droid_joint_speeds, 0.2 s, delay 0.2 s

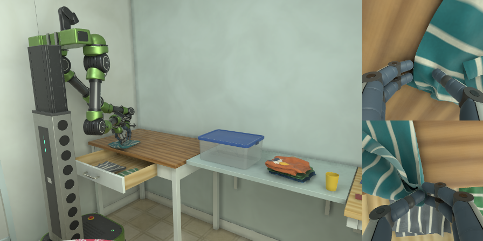R joints -28 -20 115 32 -62 104, 375 -27 851, 33 3 -95, 1 -100 -3, 0, tips 0 -5 141, 12 7 144, -12 7 144. L joints -3 35 39 19 -111 28, 580 156 802, -2 -2 -100, -91 -40 2, 30, tips 0 24 146, 12 -23 147, -12 -23 147. Torso joints 694. Base. Camera -866 -1597 1400, 77 61 -20, 62 -79 -2

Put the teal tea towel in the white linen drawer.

[0.01, 0.01, -0.01, 0.00, -0.01, 0.00, 1.00, 0.000, 0.000, 0.000, 0.000, 0.000, 0.000, 0.000, 0.000, 0.000, 0.00, 0.07, -0.17, -0.01, 0.09, -0.03, 0.76, 0.000, 0.000, 0.000, 0.000, 0.000, 0.000, 0.000, 0.000, 0.000, 0.000, 0.000, 0.000, 0.00]
